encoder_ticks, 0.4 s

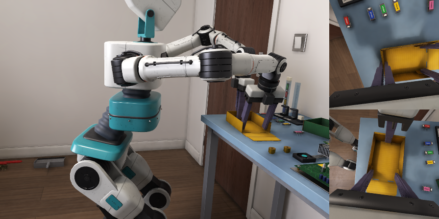R joints 99 31 -97 81 -65 78 -56, 512 -83 24, -8 33 -94, 97 23 0, 79. L joints 117 15 -117 88 118 -74 76, 475 57 25, 0 1 -100, 23 -97 -1, 5. Torso joints 202. Base. Camera 259 -1160 328, -8 97 -24, 99 10 5
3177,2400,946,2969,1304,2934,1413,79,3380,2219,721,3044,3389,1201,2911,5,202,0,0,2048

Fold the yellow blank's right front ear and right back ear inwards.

3174,2487,990,2925,1310,3007,1153,69,3379,2219,721,3045,3388,1205,2912,0,202,0,0,2048
